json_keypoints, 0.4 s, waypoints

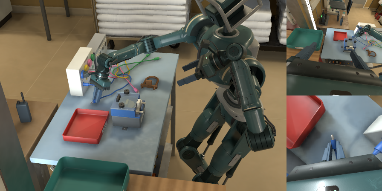R 615 -206 26, 34 17 -92, 45 -89 0, 14. L 315 252 402, 78 -35 -51, -47 -88 -12, 110. Base. Camera 718 1364 1189, -17 -78 -60, -97 25 -4
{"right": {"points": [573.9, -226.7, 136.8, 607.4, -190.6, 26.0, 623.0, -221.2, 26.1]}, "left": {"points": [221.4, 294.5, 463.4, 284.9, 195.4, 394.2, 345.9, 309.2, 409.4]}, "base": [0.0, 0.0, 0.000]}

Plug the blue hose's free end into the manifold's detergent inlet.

{"right": {"points": [554.0, -243.1, 231.2, 594.7, -217.1, 120.9, 601.6, -236.3, 120.8]}, "left": {"points": [221.2, 294.5, 463.5, 284.6, 195.5, 394.3, 345.7, 309.3, 409.5]}, "base": [0.1, 0.0, 0.000]}
